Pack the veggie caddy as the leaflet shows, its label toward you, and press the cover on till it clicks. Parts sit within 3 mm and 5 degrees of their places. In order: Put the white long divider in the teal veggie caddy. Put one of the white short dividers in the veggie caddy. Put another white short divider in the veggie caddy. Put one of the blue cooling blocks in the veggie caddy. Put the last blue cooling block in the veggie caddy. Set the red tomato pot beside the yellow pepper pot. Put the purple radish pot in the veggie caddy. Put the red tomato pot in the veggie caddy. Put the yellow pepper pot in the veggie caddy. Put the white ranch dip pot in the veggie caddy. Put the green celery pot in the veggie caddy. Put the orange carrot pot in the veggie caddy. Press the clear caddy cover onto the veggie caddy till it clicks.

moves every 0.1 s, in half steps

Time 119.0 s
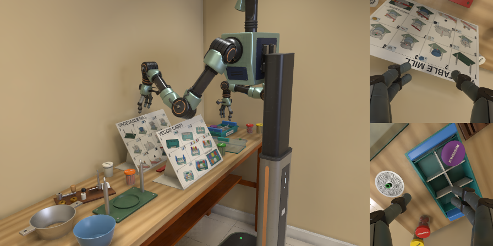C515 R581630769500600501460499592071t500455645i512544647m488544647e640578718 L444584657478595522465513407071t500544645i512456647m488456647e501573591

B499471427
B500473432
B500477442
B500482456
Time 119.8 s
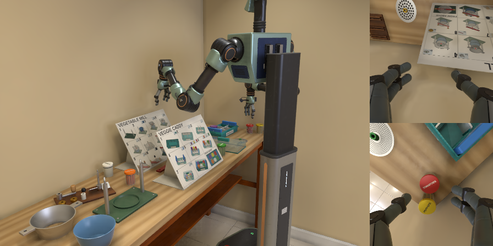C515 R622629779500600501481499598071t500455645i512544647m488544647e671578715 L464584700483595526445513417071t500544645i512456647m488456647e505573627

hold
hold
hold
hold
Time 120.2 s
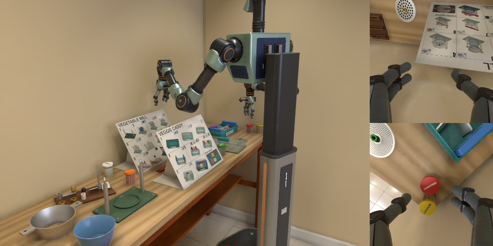C515 R621629779500600501481499598071t500455645i512544647m488544647e670578715 L463584699483595526445513417071t500544645i512456647m488456647e505573627

hold
hold
hold
R502524494
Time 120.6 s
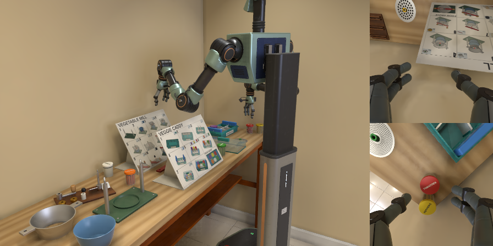C515 R621630779500600501481499598071t500455645i512544647m488544647e670578715 L463584699483595526445513417071t500544645i512456647m488456647e505573627

R506550492
R508560491
R506550492
R504530495
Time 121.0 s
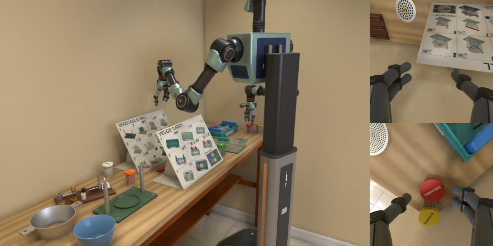C515 R622641777500600501481499598071t500455645i512544647m488544647e669580712 L464584699483595526445513417071t500544645i512456647m488456647e505573627

hold
R501498498
hold
R501500498t500503500i500497500m500497500
R501512498t500508500i500495500m500495500
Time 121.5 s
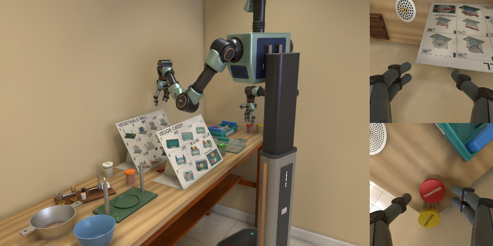C515 R622642777500600501481499598069t500456645i512543647m488543647e669580711 L464584699483595526445513417071t500544645i512456647m488456647e505573627

R501526498t500503500i500497500m500497500
R501532498t500509499i500493499m500493499
R501528498t500498500i500501500m500501500
R501514498i500501500m500501500
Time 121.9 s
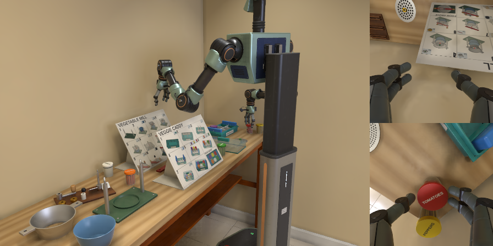C515 R622648777500600501481499598060t500461645i512539646m488539646e667581711 L463584699483595526445513417071t500544645i512456647m488456647e505573627

hold
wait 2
Rt500504500i500496500m500496500
Rt500505500i500495500m500495500
Rt500505500m500495500
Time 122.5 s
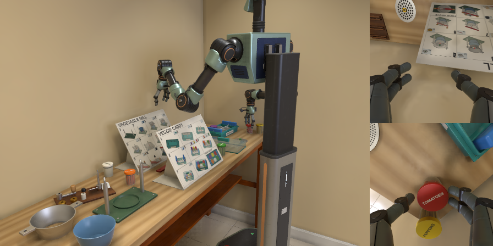C515 R622648777500600501481499598058t500462645i512537646m488537647e667581710 L464584699483595526445513417071t500544645i512456647m488456647e505573627

Rt500505500i500495500m500495500
Rt500505500i500495500m500495500
Rt500505500i500495500m500495500
Rt500505500i500495500m500495500
Rt500505499m500496499
Rt500517496i500488497m500488497
Rt500527491i500479494m500479494
R501496498t500530489i500477493m500477493
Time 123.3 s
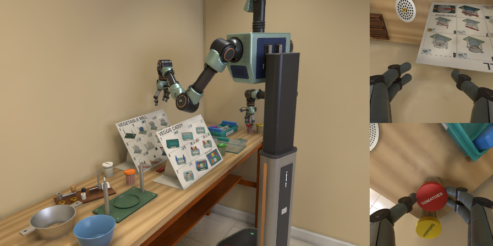C515 R623648777500600501481499598046t500468645i512531646m488531646e667581710 L464584699483595526445513417071t500544645i512456647m488456647e505573627

R501474498t500531488i500476493m500476493
R498448499t500530489
R493420502503494497500
R482404506505488494500
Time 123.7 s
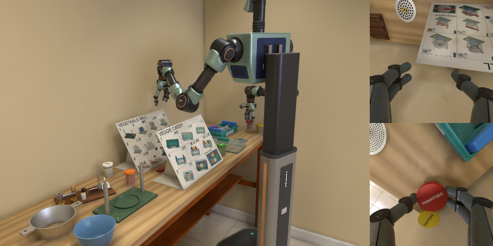C515 R622639778501600502480498598045t500469645i512531646m488531646e669580712 L464584699483595526445513417071t500544645i512456647m488456647e505573627

R459396519508478493500
R436402531507470495500
R414428546503466503500
R399458555499468507500
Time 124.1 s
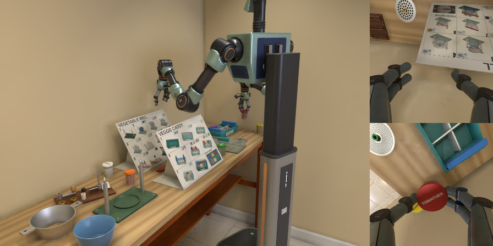C515 R610620784502600507462494592045t500469645i512531646m488531646e656581718 L464584699483595526445513417071t500544645i512456647m488456647e505573627

R392488557495472509500
R386504555495474509500
R391516546495478506500
R397520538496482502500
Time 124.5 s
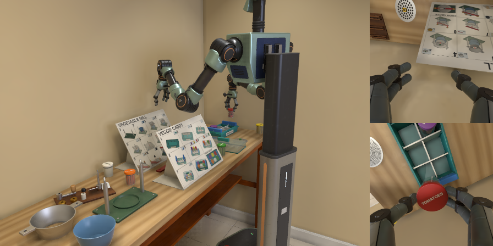C515 R587621795495600502445496584045t500469645i512531646m488531646e633575728 L463584700483595526445513417071t500544645i512456647m488456647e505574627

R422518524498486496500
R449512513501492493500
R473506504502496494500
hold
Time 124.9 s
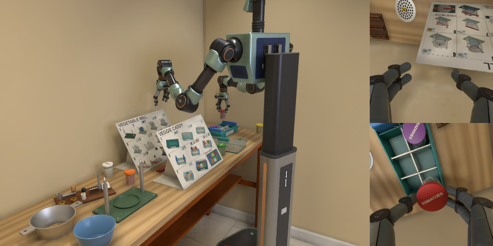C515 R574624799500600501440499580045t500469645i512531646m488531646e620568732 L463584699483595526445513417071t500544645i512456647m488456647e505574627

hold
hold
hold
hold
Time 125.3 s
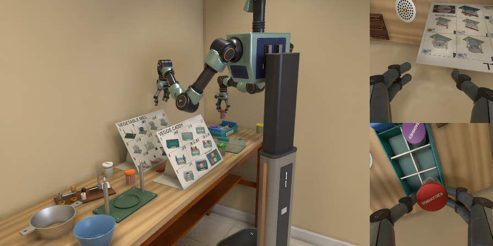C515 R574624799499600501439499580045t500469645i512531646m488531646e620569732 L464584699483595526445513417071t500544645i512456647m488456647e505574627

R500520497
R498542496
R499558494
R503564497
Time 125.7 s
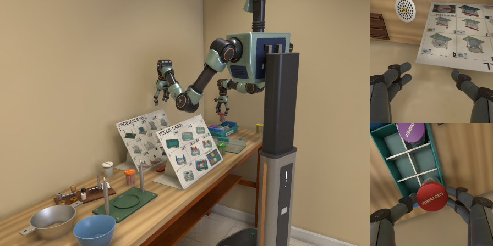C515 R574631798500600501440499580045t500469645i512531646m488531646e619569731 L463584699483595526445513417071t500544645i512456647m488456647e505573627

R504566498
R501562498
R501550498
R501534498
